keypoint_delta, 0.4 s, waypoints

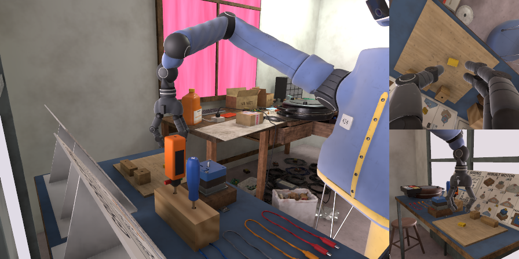R -97 292 888, 0 100 0, 94 0 -34, 45, tips 0 -34 177, 15 33 178, -15 33 178. Base. Camera 401, 0 26 97, 100 0 0

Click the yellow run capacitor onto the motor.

R501544500494499502502500499t500500500i500500500m500501500 B500500500
